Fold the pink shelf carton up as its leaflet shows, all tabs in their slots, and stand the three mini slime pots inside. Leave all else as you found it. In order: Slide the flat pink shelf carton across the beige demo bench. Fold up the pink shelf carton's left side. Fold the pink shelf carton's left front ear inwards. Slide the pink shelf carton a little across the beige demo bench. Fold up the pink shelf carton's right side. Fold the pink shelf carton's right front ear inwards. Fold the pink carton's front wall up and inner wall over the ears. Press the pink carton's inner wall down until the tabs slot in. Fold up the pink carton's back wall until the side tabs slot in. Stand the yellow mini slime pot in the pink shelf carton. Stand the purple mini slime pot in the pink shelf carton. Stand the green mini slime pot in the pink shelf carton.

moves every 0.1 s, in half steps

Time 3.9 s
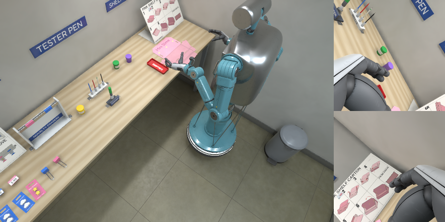C558 R602795613400498495495504600096t515488623i521606624m504606625e702775547 L523772527484505599591462517096t515512623i521394624m504394625e590792429

hold
B497502497
B491506490
B481512479
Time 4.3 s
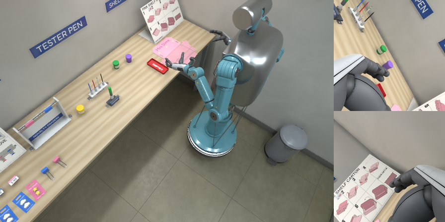C558 R606796611400498497497504600096t515488623i521606624m504606625e704775544 L525772527486506599591462515096t515512623i521394624m504394625e590792428

B472519469
B464525461
B458530453
B453534447
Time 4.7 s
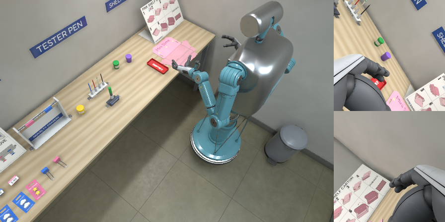C558 R628795595401498510510504599096t515488623i521606624m504606625e715775519 L537772521499505600593462503096t515512623i521394624m504394625e590792416

B449537443
B447538441
B447538440
B448537441
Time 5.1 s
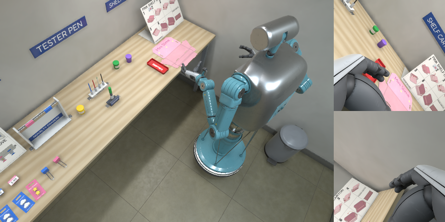C558 R656795566404498528528504596096t515488623i521606624m504606625e728775476 L553772510517505598592462487096t515512623i521394624m504394625e586792398

B451536445
B456532450
B462528456
B468522464
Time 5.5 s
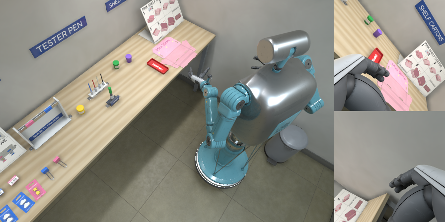C558 R674795540409498542541504591096t515488623i521606624m504606625e732775438 L564772499531505595589462473096t515512623i521394624m504394625e580792383

B476516474
B485510484
B494504493
hold
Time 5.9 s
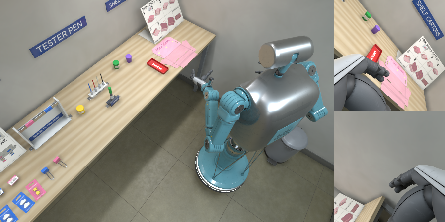C558 R679795532411498545545504589096t515488623i521606624m504606625e732775424 L567772496535505594587462469096t515512623i521394624m504394625e577792378

hold
hold
hold
hold
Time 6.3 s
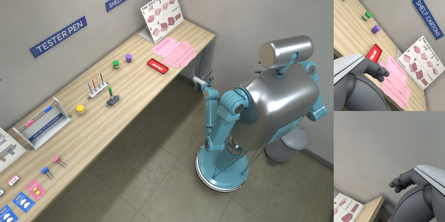C558 R679795532411498545545504589096t515488623i521606624m504606625e732775425 L567772496535505594587462469096t515512623i521394624m504394625e577792378

hold
L494496509497502506500
L489492520496506512500
L478486535493512519500
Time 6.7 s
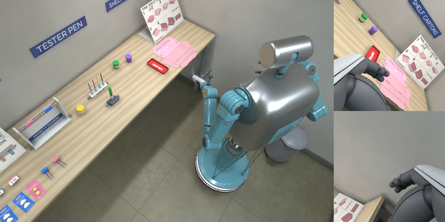C558 R679795532411498545545504589096t515488623i521606624m504606625e732775425 L566771499537509592588467467096t515512623i521394624m504394625e574792381

L472480546488516524500
L467472555487518528500
L466466559487518532500
L466460559487518532500e402458581
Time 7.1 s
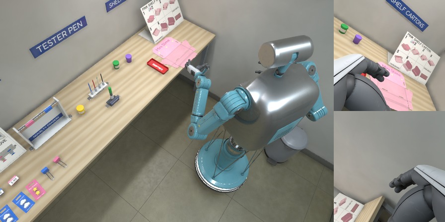C558 R679795532411498545545504589096t515488623i521606624m504606625e732775425 L559766510545526585589482459096t515512623i521394624m504394625e554788395

L466458559485518532500e408448580
L464456559485518532500e421442578
L466456559487518532500e433438574
L468456560487518532500
